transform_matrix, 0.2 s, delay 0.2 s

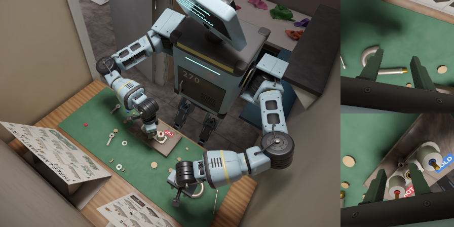R 366 -103 121, 0 0 -100, -59 -81 0, 41. L 522 186 143, 0 0 -100, 4 -100 0, 50. Base. Camera 785 244 1058, -51 -29 -81, -57 82 7
right matrix: 0.806 -0.592 0.002 0.366 -0.592 -0.806 0.002 -0.103 0.000 -0.003 -1.000 0.121; gripper: 0.041
left matrix: 0.999 0.043 0.005 0.522 0.043 -0.999 -0.004 0.186 0.005 0.004 -1.000 0.143; gripper: 0.050
base: 0.000 0.000 0.000

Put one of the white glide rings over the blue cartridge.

right matrix: 0.806 -0.592 0.002 0.425 -0.592 -0.806 0.002 -0.173 0.001 -0.003 -1.000 0.101
left matrix: 0.999 0.043 0.004 0.522 0.043 -0.999 -0.004 0.186 0.004 0.004 -1.000 0.143
